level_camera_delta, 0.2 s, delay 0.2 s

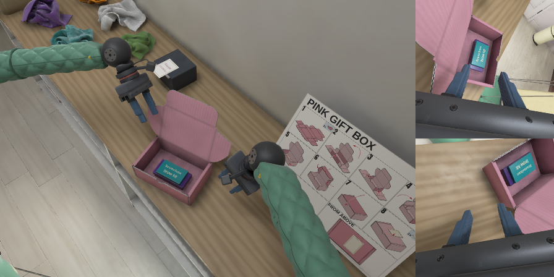R 59 878 460, -40 90 17, -61 -40 69, 45. L -188 816 666, 40 74 -54, -45 -35 -82, 50. Base. Camera 1037, 0 82 58, 100 0 0

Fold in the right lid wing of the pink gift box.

R508483543474550526500 L514514571488497492500 B500500500
